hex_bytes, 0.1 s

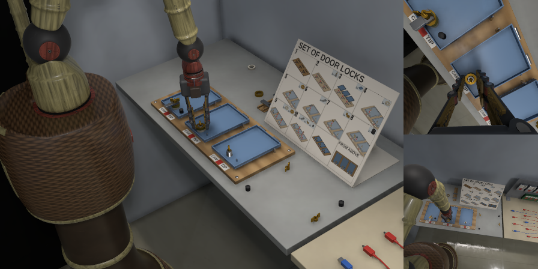R -117 1085 1492, 0 100 1, 100 0 3, 29. Base. Camera 1959, -6 61 79, 99 10 0

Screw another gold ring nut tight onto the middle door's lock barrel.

7FB8007FF800800800B38800800800
